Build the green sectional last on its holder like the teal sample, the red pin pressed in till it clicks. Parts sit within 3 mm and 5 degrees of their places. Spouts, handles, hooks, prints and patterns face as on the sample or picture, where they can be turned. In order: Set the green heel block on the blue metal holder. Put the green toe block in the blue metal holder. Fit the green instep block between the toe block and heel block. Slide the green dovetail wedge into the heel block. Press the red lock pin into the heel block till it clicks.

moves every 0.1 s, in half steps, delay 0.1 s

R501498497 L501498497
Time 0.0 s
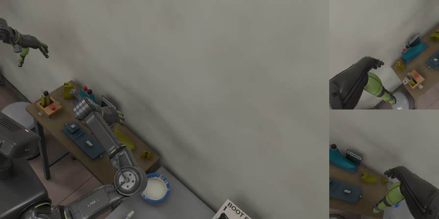C550 R493797459499600500577501564096t515488623i521606624m504606625r487607622l472604602e519759381 L409785527500600500423501436096t515512623i521394624m504394625r487393622l472396602e338789498

hold
Li501500500r500511501l500502501
Li502500500m501500500r500542494l502524507
Li502500500m502500500r502563467l506554496
Lr503549448l507560467
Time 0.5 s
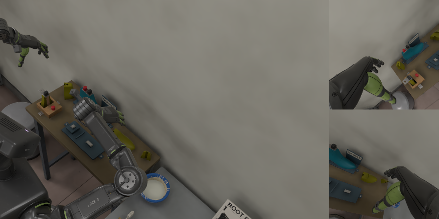C550 R493797459499600500577501564096t515488623i521606624m504606625r487607622l472604602e519759381 L409785527500600500423501436096t515512623i523395624m505394625r487426619l473413608e338789498

Ll505536455
Ll501509467
Ll500499485
Lr500500498l500499496
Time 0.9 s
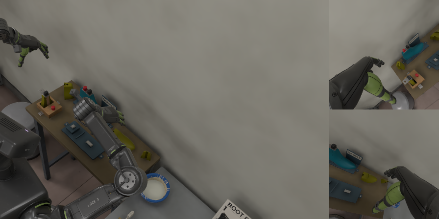C550 R493797459499600500577501564096t515488623i521606624m504606625r487607622l472604602e519759381 L409785527500600500423501436096t515512623i523394624m506394625r490461570l479462562e338789498

Lr500499496l500499497
L500500500500498500500
L500502500
L500506500497496499500
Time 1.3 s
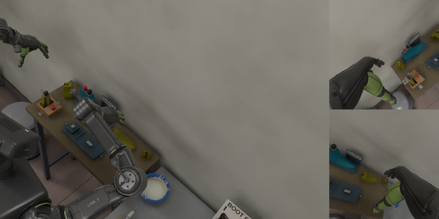C550 R493797459499600500577501564096t515488623i521606624m504606625r487607622l472604602e519759381 L409786527501600500424500436096t515512623i523394624m506394625r490460567l478461560e338790498

L501510502496492500500
L502512503496490500500
L502514503496490500500
L502518503495488499500
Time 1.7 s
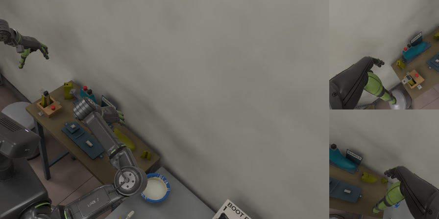C550 R493797459499600500577501564096t515488623i521606624m504606625r487607622l472604602e519759381 L409788528501600497427498431096t515512623i523394624m506394625r490460567l478461559e338791498

L505520504493486500500
L507522505493486500500
L509524504493486500500
L513526502493486500500e503510501
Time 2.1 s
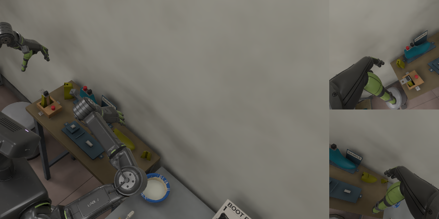C550 R493797459499600500577501564096t515488623i521606624m504606625r487607622l472604602e519759381 L410794529502600491436494423096t515512623i523394624m506394625r490460567l478461559e339794499

L515526503494484501500e500502500
L517524502494484501500e498494501
L521522500496484500500e493478495
Re498500504 L525522500496486500500e533536525
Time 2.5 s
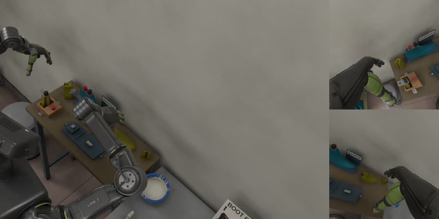C550 R493797459499600500577501564096t515488623i521606624m504606625r487607622l472604602e519759381 L414800530503599486445490417096t515512623i523394624m506394625r490460567l478461559e338792498

L527522499498484501500e546554536
Re498498501 L542524497498484504500e554542538
L550520495500484504500e549518534
Re497498502 L549516493503484505500e540502526
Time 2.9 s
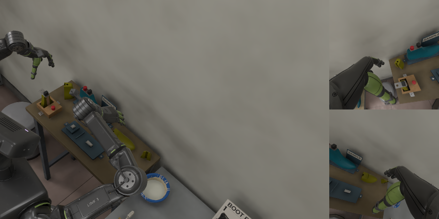C550 R493797459500600500577501564096t515488623i521606624m504606625r487607622l472604602e519758381 L417805531504599484453488412096t515512623i523394624m506394625r490460567l478461559e342798501

L535510494505486504500e525492516
Re498496501 L523508496505486504500e517490509
Re497498499 L523506496504488502500e516486507
Re500508504 L521504497505488501500e516486507
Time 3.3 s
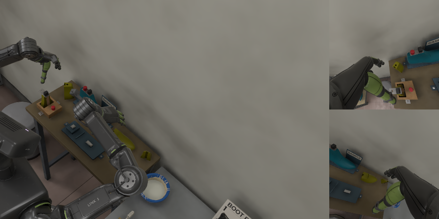C550 R493797459499600500577501564096t515488623i521606624m504606625r487607622l472604602e519758381 L425807530502599487464489407096t515512623i523394624m506394625r490460567l478461559e350797506

L519502496508488502500e515488505
L517498497508490502500e514484504
L515498498506490503500e512484505
L511496499508490502500e514484504
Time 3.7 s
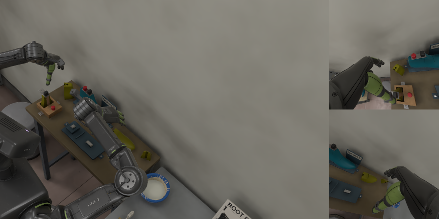C550 R493797459499600500577501564096t515488623i521606624m504606625r487607622l472604602e519759381 L429808530502600492472493404096t515512623i523394624m506394625r490460567l478461559e353794507

L508496498508492502500e508486502
L506496499505494501500e507484500
L504496500505494501500
L503494498505496501500
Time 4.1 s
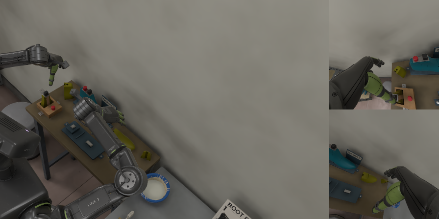C550 R493797459499600500577501564096t515488623i521606624m504606625r487607622l472604602e519759381 L431808531500600498479498402096t515512623i523394624m506394625r490460567l478461559e356790508

L503496498504496500500e502490499
hold
hold
hold
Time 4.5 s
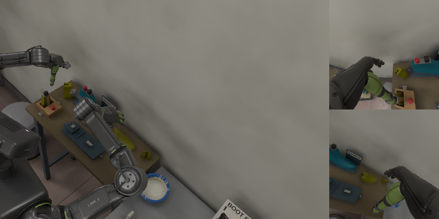C550 R493797459499600500577501564096t515488623i521606624m504606625r487607622l472604602e519759381 L431808531500600500481500402096t515512623i523394624m506394625r490460567l478461559e356789508

hold
hold
L500496496
L499494494
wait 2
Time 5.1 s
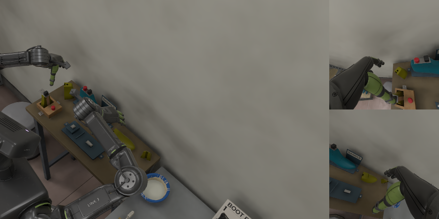C550 R493797459499600500577501564096t515488623i521606624m504606625r487607622l472604602e519759381 L431807530501600500481500402096t515512623i523394624m506394625r490460567l478461559e356789508

L505508504501496502500t500498501i500503501m500502500
L510520510501492502500t500488501i500515501m500512500
L515532519500488500500t500489501
L519542526499484498500t500487500i501510500m500512500
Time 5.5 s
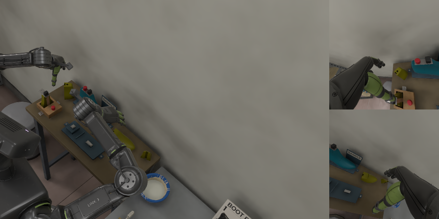C550 R493797459499600500577501564096t515488623i521606624m504606625r487607622l472604602e519759381 L432811532500600500485500401086t515504624i523405626m506402625r490460566l478461559e357789509

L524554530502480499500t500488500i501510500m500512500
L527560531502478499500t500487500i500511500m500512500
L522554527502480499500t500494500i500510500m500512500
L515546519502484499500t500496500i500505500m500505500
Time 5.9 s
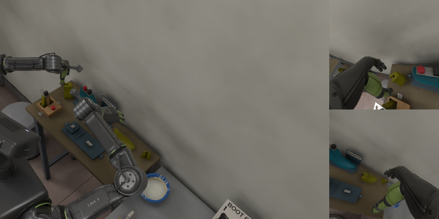C550 R493797459499600500577501564096t515488623i521606624m504606625r487607622l472604602e519759381 L438824540500600500502500400054t515489624i524420626m506419625r490460566l478461559e364792511

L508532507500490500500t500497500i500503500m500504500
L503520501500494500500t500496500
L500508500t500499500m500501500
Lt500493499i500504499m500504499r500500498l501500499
